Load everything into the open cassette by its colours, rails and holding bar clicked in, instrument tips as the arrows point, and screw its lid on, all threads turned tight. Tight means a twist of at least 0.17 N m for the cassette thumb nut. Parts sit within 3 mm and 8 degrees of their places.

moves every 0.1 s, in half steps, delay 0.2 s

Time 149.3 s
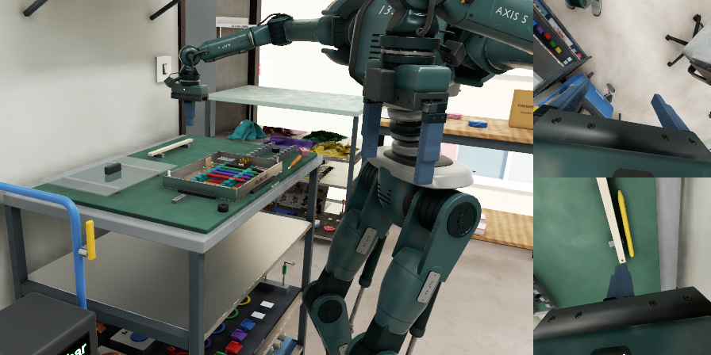C517 R437587653500600498409501541000e507510661 L541546405499600500535500406110e613510416

R498524500
hold
R500502500
hold
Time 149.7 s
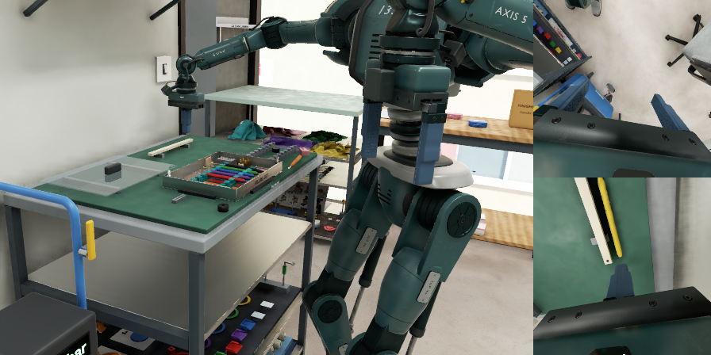C517 R435593656500600499409500541000e505511660 L541546405499600500535500406110e613510416

hold
hold
R502514500
R502528500502498498500
R500534498
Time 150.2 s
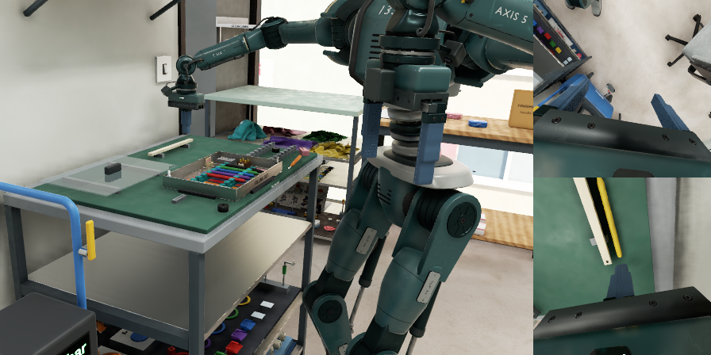C517 R435594656499600499409500541000e505512659 L541546405499600500535500406110e613510416

R500532498500500500500
R497522497
R493512495
R488504492
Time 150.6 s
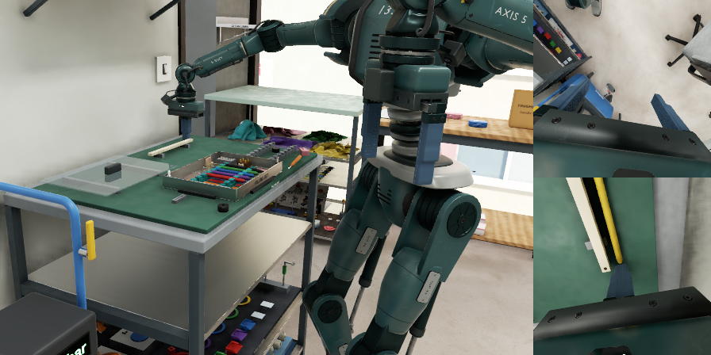C517 R435601655500600500408500540000e503514657 L541546405499600500535500406110e613510416

R486500493
R486500493
R489496496
R493478497
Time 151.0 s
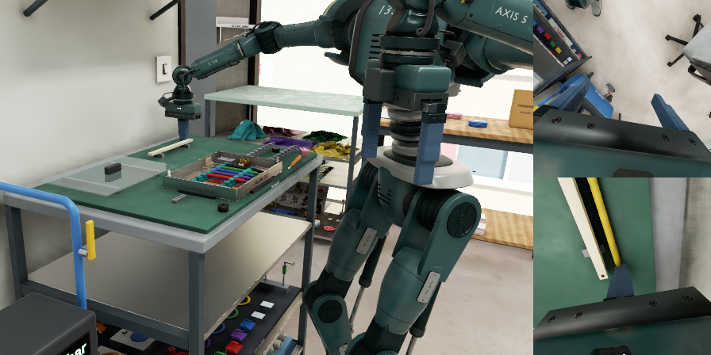C517 R432601654500600500409500540000e500515655 L541546405499600500535500406110e613510416

R498458500
R499452494
R495460479500500500515
R485478452
